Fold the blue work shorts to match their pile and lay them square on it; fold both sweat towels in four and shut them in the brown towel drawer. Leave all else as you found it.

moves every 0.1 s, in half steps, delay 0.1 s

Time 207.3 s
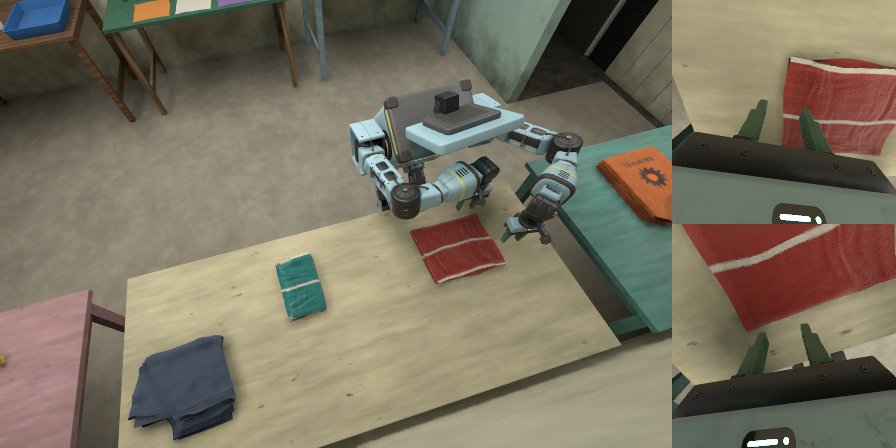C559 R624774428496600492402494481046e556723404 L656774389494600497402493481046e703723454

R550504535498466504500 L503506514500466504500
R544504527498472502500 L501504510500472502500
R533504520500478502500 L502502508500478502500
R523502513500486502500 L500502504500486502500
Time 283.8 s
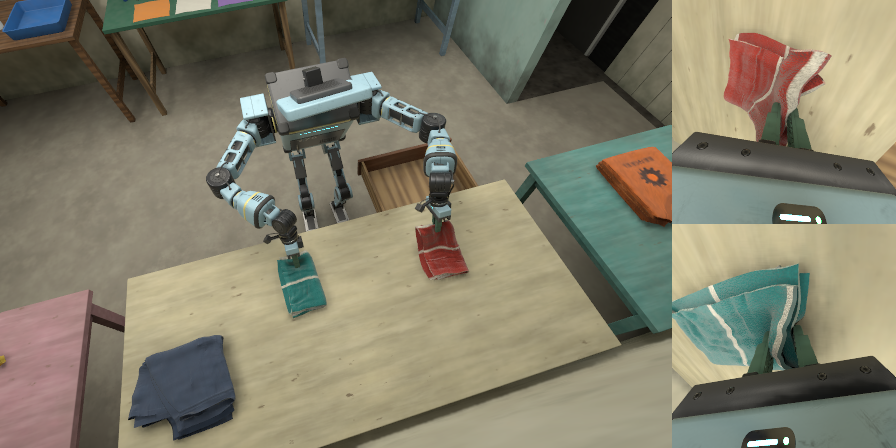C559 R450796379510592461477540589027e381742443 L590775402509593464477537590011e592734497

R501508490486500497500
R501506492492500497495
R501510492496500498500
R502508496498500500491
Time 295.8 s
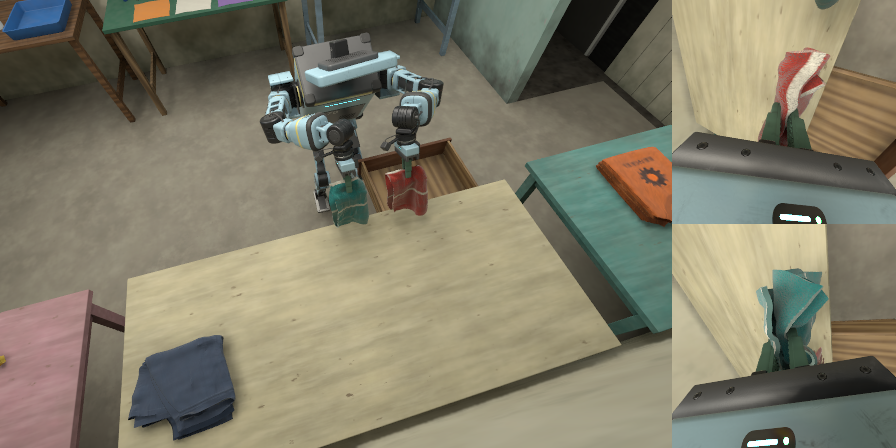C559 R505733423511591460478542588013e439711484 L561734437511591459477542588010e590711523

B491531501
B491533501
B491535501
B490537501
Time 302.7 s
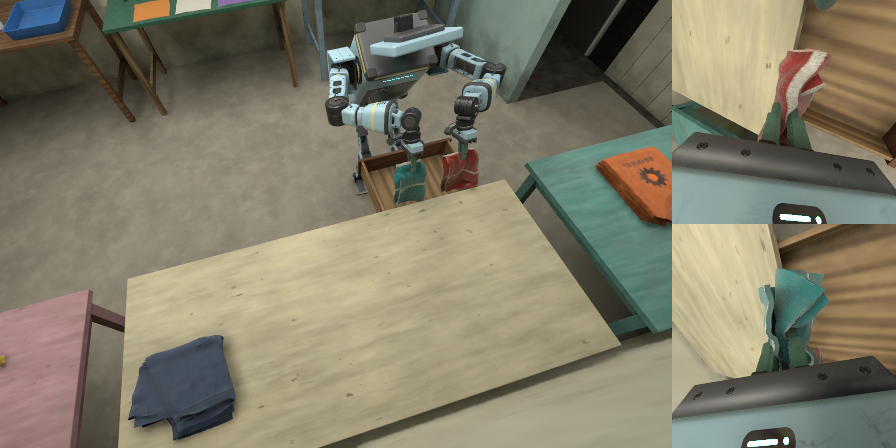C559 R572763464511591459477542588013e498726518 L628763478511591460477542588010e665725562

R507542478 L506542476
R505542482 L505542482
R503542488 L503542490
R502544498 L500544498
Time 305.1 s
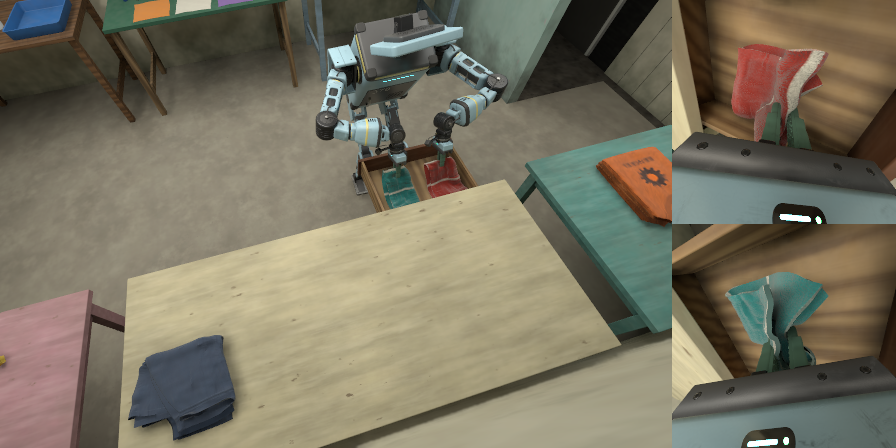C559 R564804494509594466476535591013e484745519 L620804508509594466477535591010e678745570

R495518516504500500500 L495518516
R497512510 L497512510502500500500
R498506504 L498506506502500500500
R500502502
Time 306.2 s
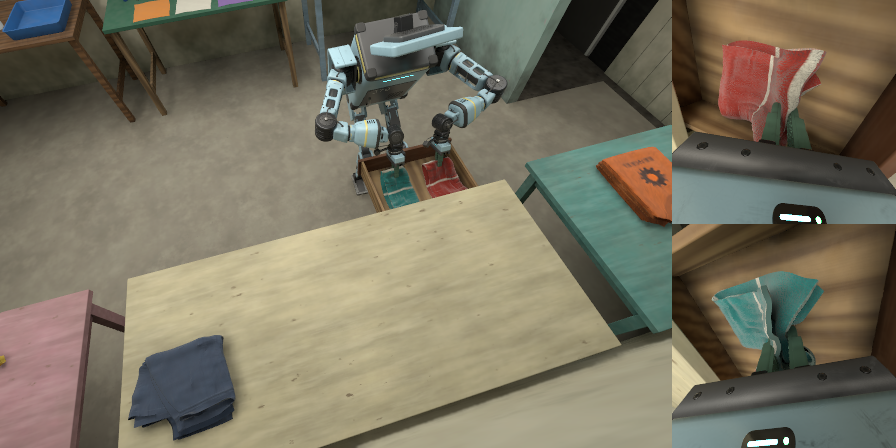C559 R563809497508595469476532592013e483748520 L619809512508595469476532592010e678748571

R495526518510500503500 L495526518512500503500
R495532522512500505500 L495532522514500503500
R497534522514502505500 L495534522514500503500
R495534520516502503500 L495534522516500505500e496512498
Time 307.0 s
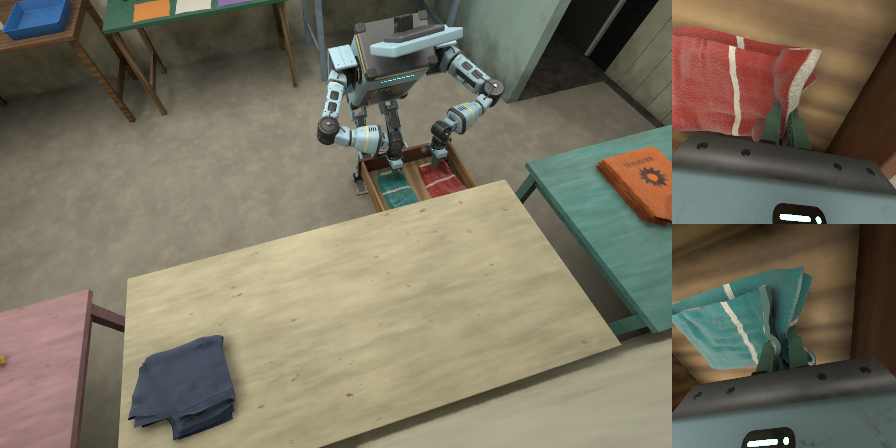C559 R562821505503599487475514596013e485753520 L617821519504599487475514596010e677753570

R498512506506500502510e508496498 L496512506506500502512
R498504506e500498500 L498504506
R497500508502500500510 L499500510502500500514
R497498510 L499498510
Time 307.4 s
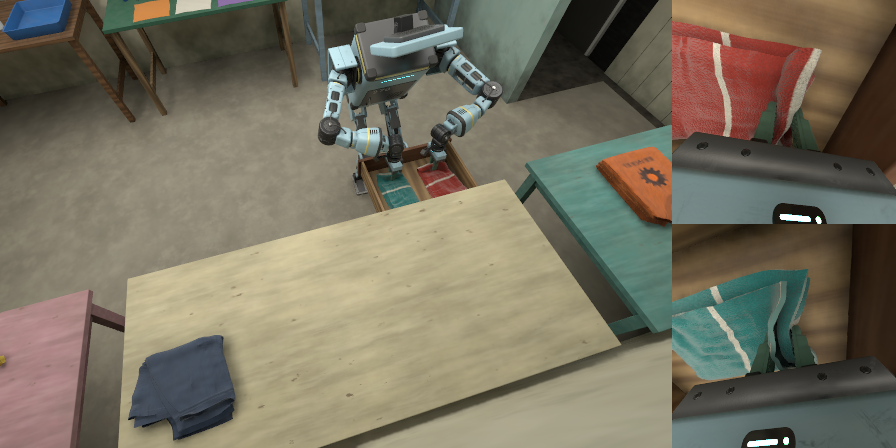C559 R561824507502600492475508596030e486754520 L617823521502600492475509596029e676754570

R497500510500500500510 L497500510502500502510
R499500510 L497500510
R499500510500500500510 L497500512500500500510
R497498510 L499500512
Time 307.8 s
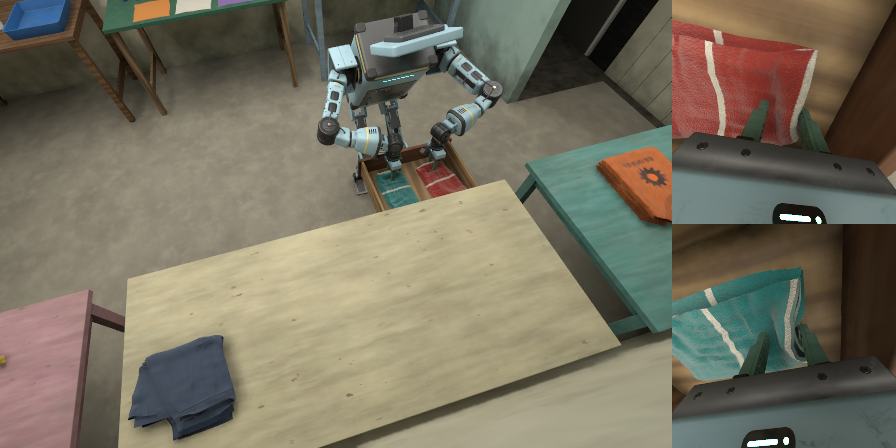C559 R561823509502600492475508596050e485754520 L616823524501600493475508596049e677755571

R497500512502500502510 L499500510502500500510
R497500512 L497500510
R499500510 L497500510
hold
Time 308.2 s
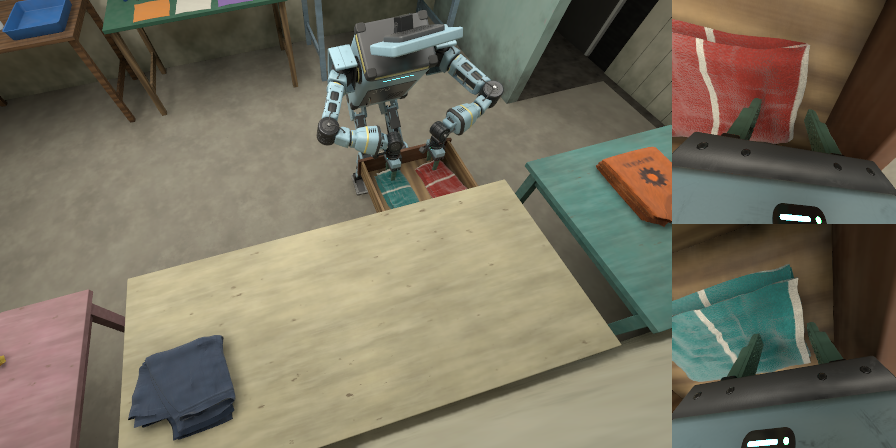C559 R560823511501600493475507597063e485754520 L615823526502600493475507597062e677755571

R500500502
hold
hold
R500496498 L500496500
R500490498 L500490500
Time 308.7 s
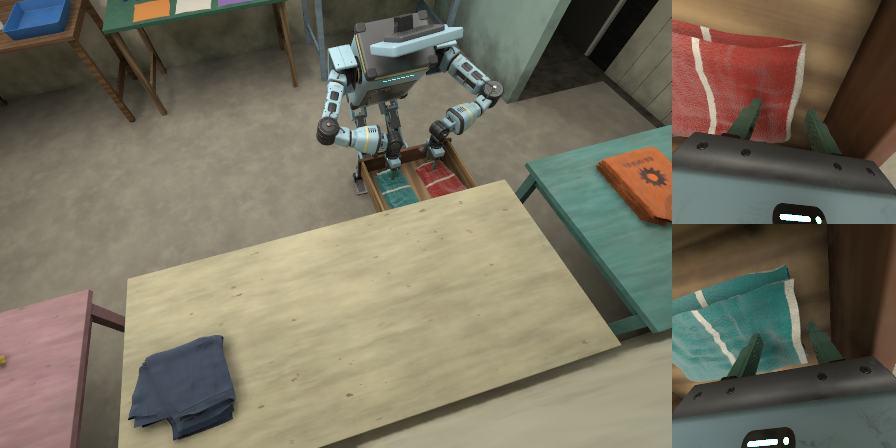C559 R560823512501600493475507597063e484754520 L615823526502600493475507597062e678755571

R502480496 L502480498
R504470496500500498500 L502472496498500500500
R504460496498500498500 L504462494
R502454496498500498494 L506454494498500498503
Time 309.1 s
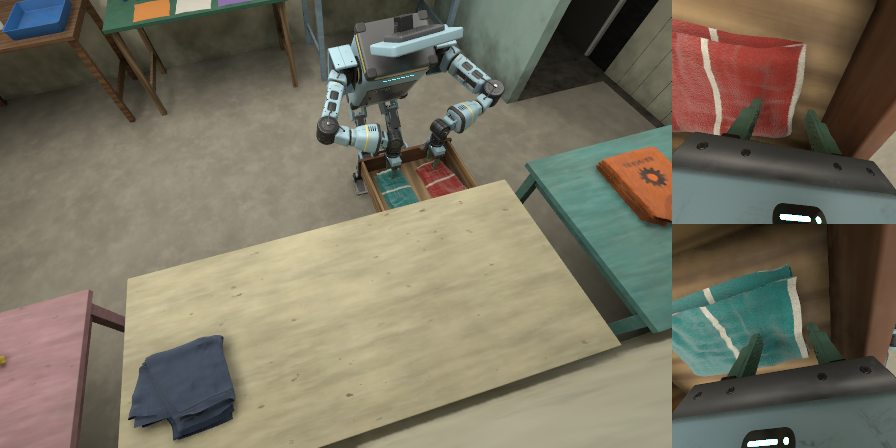C559 R560818511502600493475507597063e484751520 L616818526502600492475508596062e678752572

R504448498496500498500 L506446496496500498500e506468500
R504446504494500498490 L508440496494500498503e510462503
R509444511494500498500 L512440497494500498500
R511446515494500498493 L516442499494500498503
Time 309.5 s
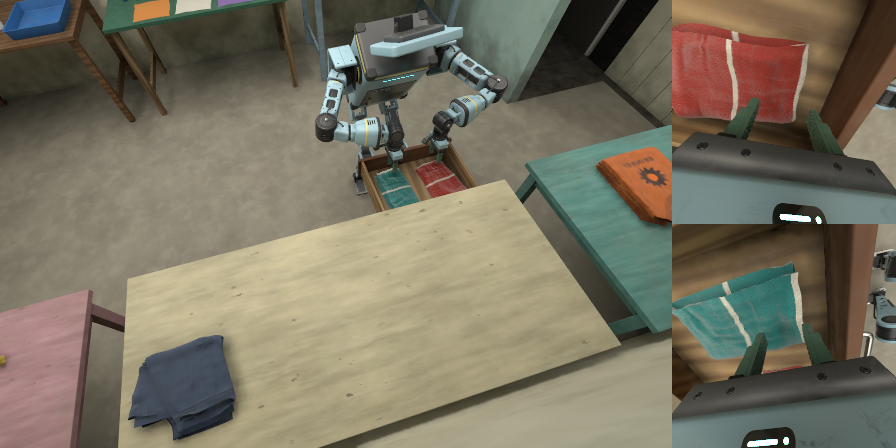C559 R561807511503599489475511596048e483746520 L617806525503599489475511596067e680745572

R515454521492500499500 L520444501492500499500
R516464527492500499492 L522444501492500499503
R518476531492500499500 L524446502494500496500
R520488535492500499492 L528448500494500496500
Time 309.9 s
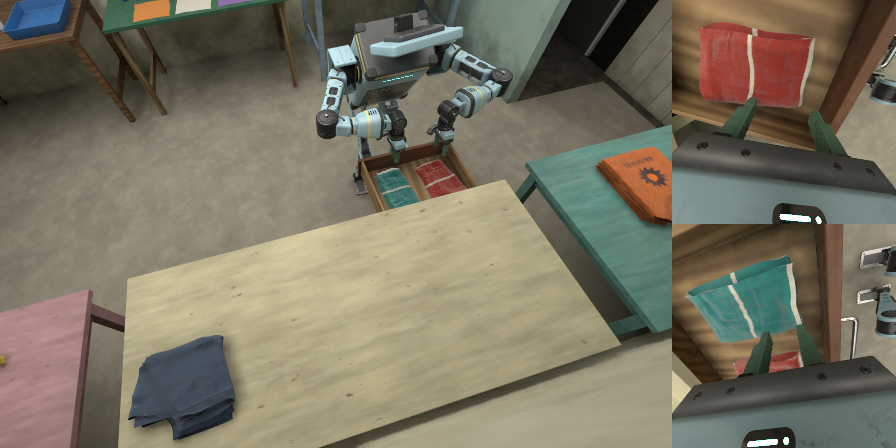C559 R564797516505598483475518595033e486742519 L622794525504599483475517595073e684739576

R527494542490500497500e534490494 L532450500492500499500
R529494552490500497492 L538450502492500499505e524472529
R532494558490500499500 L540454503492500499500e526472532
R530496558490500499493 L540456503492500499503
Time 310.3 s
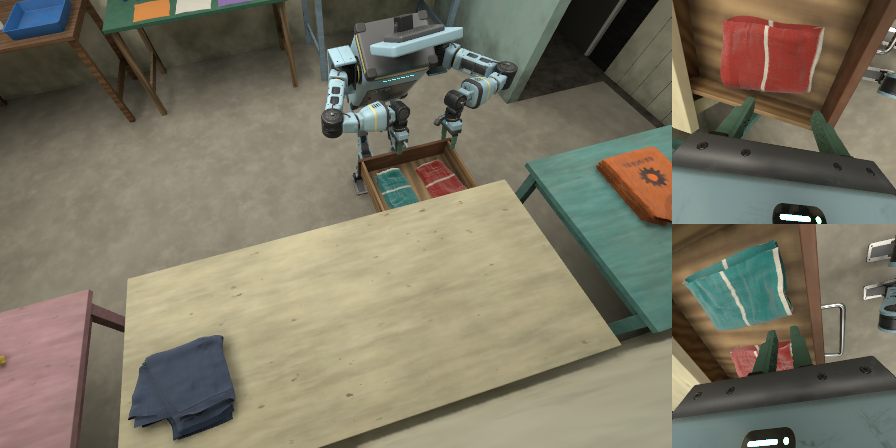C559 R570796527507597476476525594017e495740517 L629783525506597478476523594078e690733582

R530500556490500497500 L538460504494500498500
R527502552490500497497 L536462502494500498500
R525514553490500497500 L536464502492500497500
R523526553490500497495 L536464502492500497504
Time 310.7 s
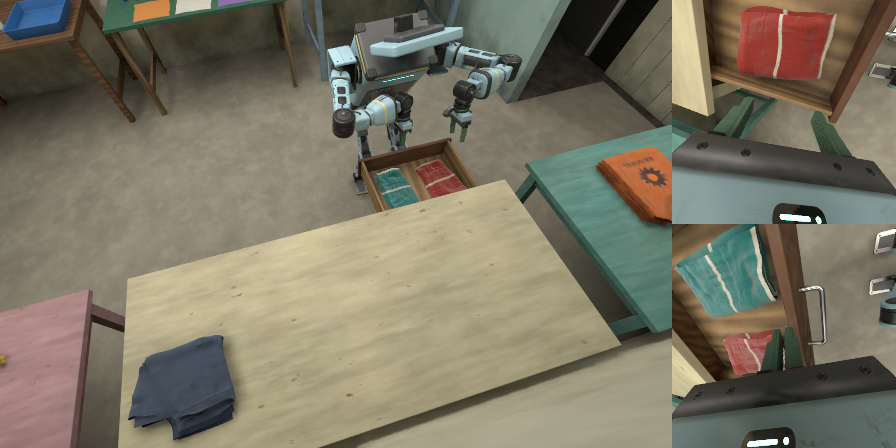C559 R576796538509594468476533591005e507741517 L637774526507596472476529593081e694730589

R521538543490500497500 L530470502492500499500
R516542529490500497500 L522478503494500498500
R509544513492500499500 L514486501
R504544504494500498500 L510490501
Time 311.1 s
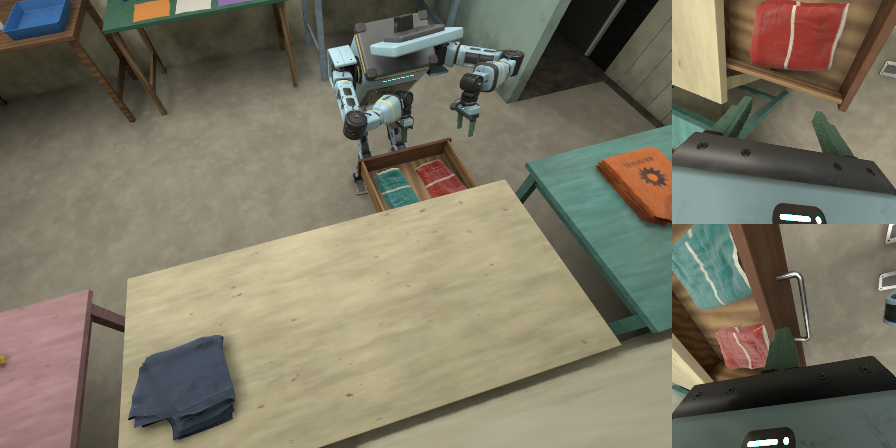C559 R580804547511591461477541588000e517747519 L643768527509594467477534591085e697729593

R502542500 L506494500
R502534498498500500500 L502496500
R500524498498500500500e504506502
R500516498 L500500500
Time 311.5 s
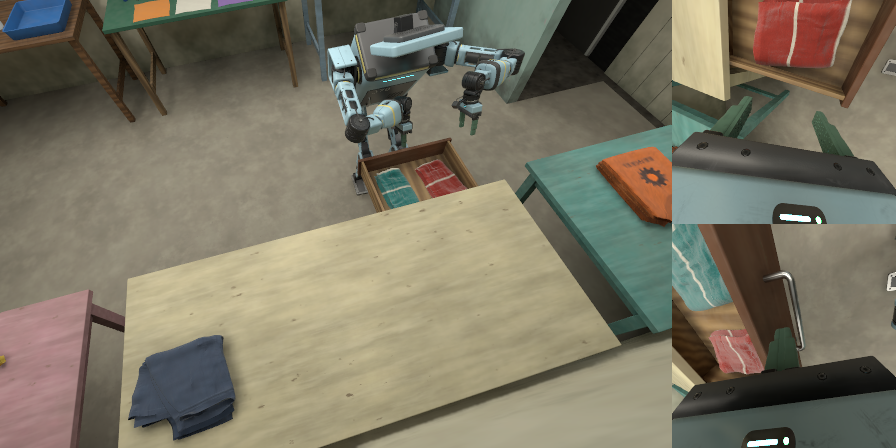C559 R580813546511590458478543587000e518751519 L644767527509594467476534591085e697729594

hold
R500502500
hold
hold
R502500498498500500500
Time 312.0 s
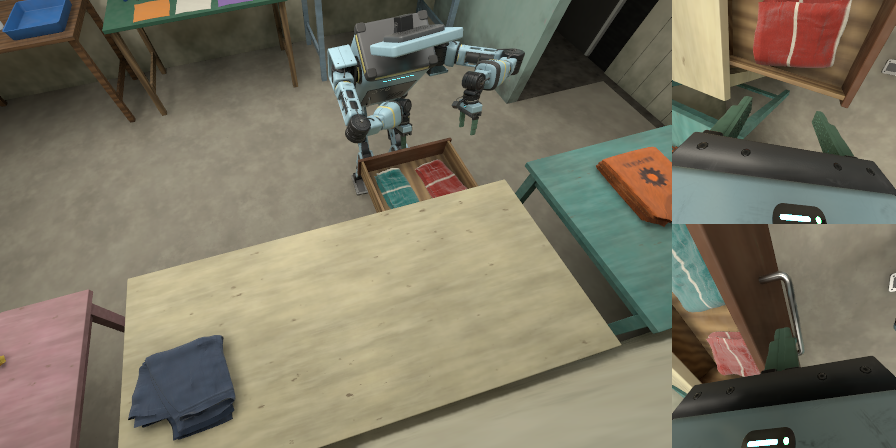C559 R580814546511590458478543587000e518751519 L644767527509594467477534591085e697729594

R504500494
R503500490498500500500
R503500488
R503500488498498500500
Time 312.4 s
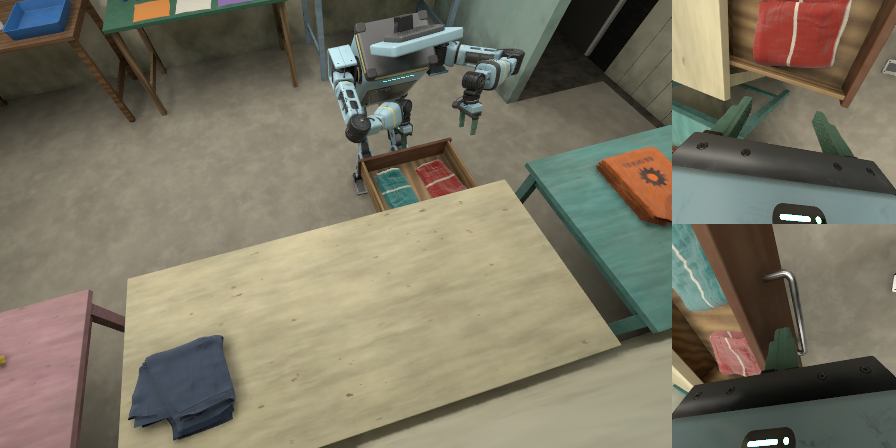C559 R581814544511590457478545587000e518751519 L644767527509594467477534591085e697729594

R503498488
R503500486498500498500
R505500482496500498500
R505500478
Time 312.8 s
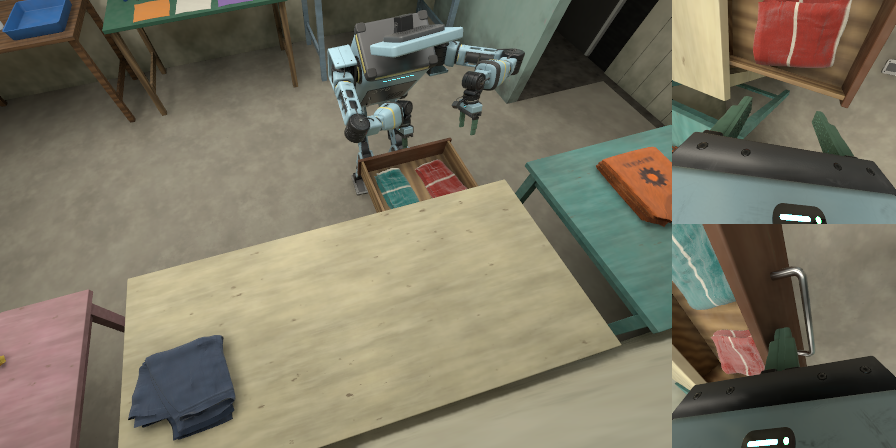C559 R582814542512589456477546586000e517750519 L644767527509594467477534591085e697729594

R508500469496502498500
R510500461494502498500
R509500457494500498500
R511500453494500498500
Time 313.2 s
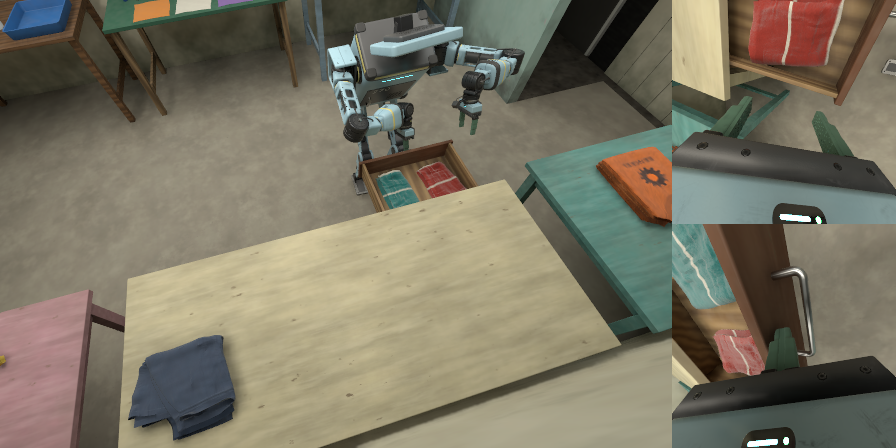C559 R583814536512588454477548585000e516749519 L644767527509594467477534591085e697729594

R511500451492500499500
R513500447490500499500
R514500443492500499500
R514498441492502497500
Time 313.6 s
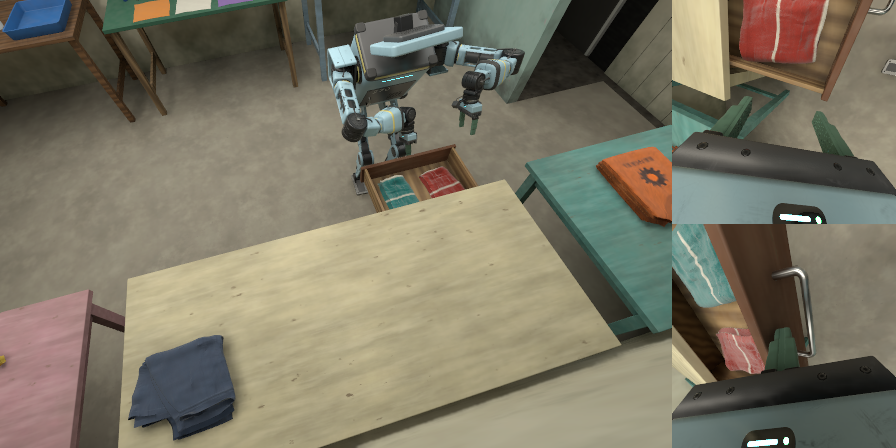C559 R586814527513586450478551583000e514748518 L644767527509594467477534591085e697729594

R514498441490500497500
R514498441490500499500e498488498
R514498441490500499500e498488498
R514498439490500497500e496490498
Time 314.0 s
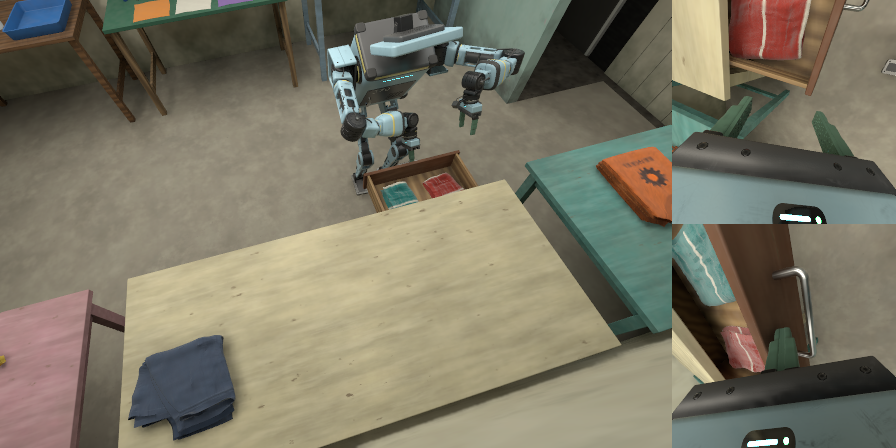C559 R588814517514583446478556580000e513747518 L644767527509594467477534591085e697729594

R514498439490500497500e500496500
R514498439492502499500
R514498441492500499500
R514498441490500497500
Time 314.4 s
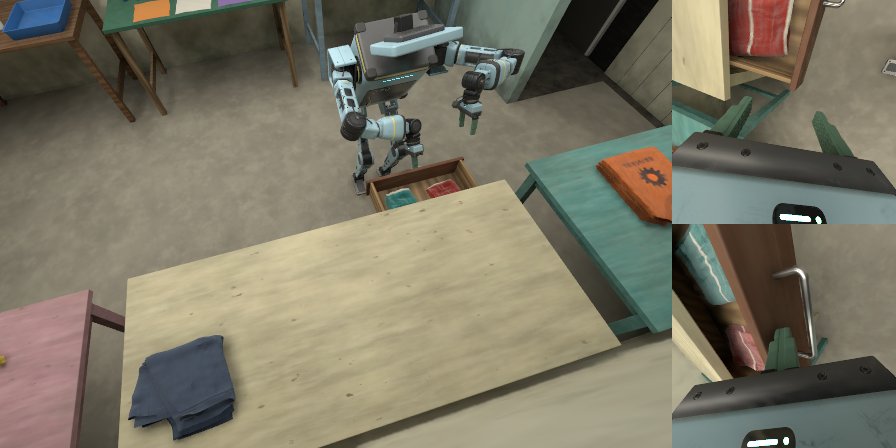C559 R591814507515581443479559578000e513747518 L644767527509594467477534591085e697729594

R514496441490500497500
R514496441490500499500
R514496441490500499500
R514496441490500497500
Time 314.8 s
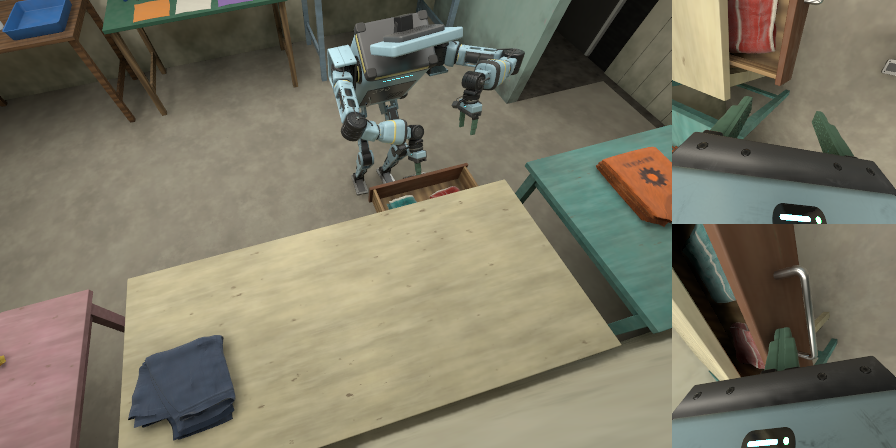C559 R594814497516578439480563575000e514747518 L644767527509594467477534591085e697729594

R514496441490500497500
R514496441490500499500
R514496443492500499500
R513496445492500497500
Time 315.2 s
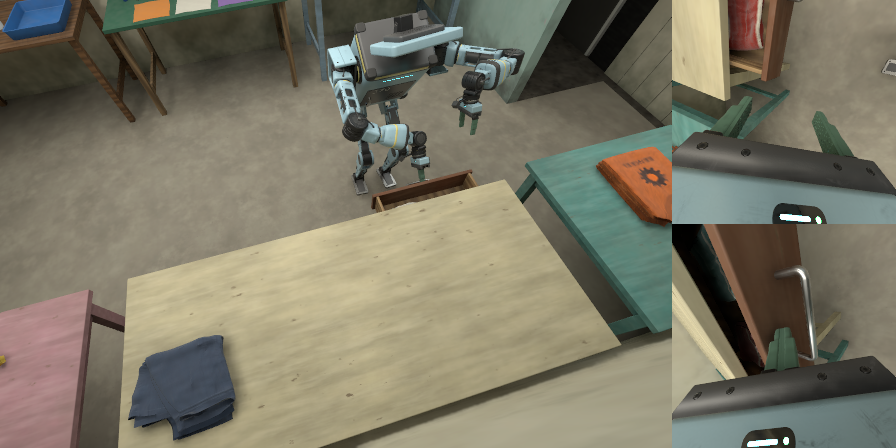C559 R597814485517574435481567572000e516748519 L644767527509594467477534591085e697729594

R513494447490500497500e514496501
R513494447490500499500
R513494449492500499500
R511494453492500499500
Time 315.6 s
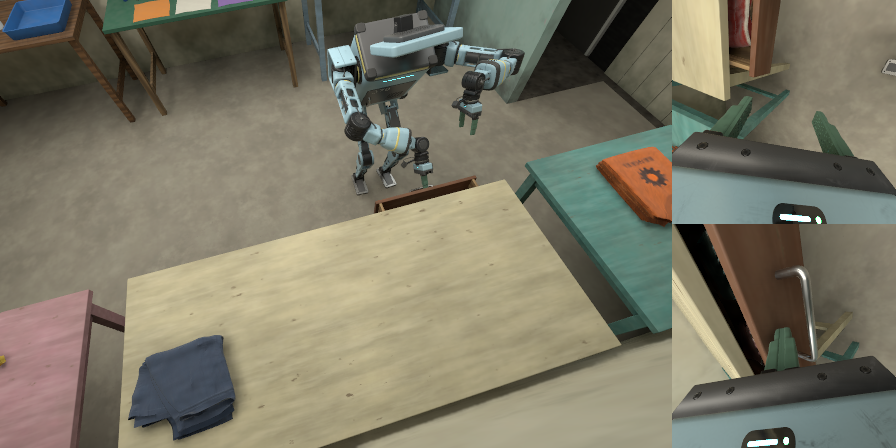C559 R599814475518571432482570569000e518748519 L644767527509594467477534591085e697729594

R511494457492500499500
R510494461492500499500
R508494463
R508494467494500498500
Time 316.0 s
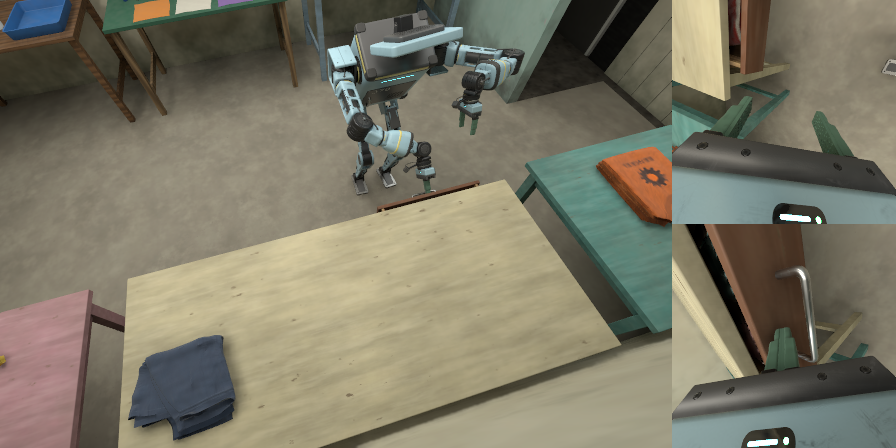C559 R601814469518569430482572567000e521749520 L644767527509594467477534591085e697729594

R508494469494500498500
R506494474494500498500
R504494476494500498500
R505494480
